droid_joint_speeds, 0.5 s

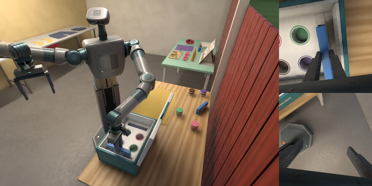R joints 29 108 -7 130 -63 97 -144, 330 -481 456, 0 0 -100, 0 -100 0, 128. L joints 78 -8 -94 56 -99 81 -75, 650 -149 129, 1 0 -100, 63 -78 1, 25. Torso joints 820. Base. Camera 1242 -291 974, -73 36 -58, 45 89 -1

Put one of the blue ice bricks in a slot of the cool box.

[-0.01, 0.00, 0.01, 0.00, 0.00, 0.00, 0.00, 0.00, 0.00, 0.01, 0.00, 0.01, 0.00, 0.00, 0.00, 1.00, 0.000, 0.000, 0.000, 0.000]
